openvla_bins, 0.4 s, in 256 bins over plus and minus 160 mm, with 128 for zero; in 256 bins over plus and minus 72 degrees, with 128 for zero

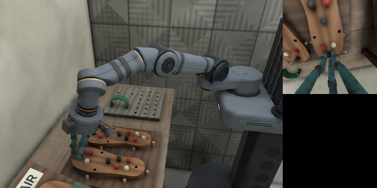R -220 203 799, -28 79 55, 32 62 -72, 19. Camera 648, 0 -84 -54

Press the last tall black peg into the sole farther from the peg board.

129 132 131 128 128 128 22
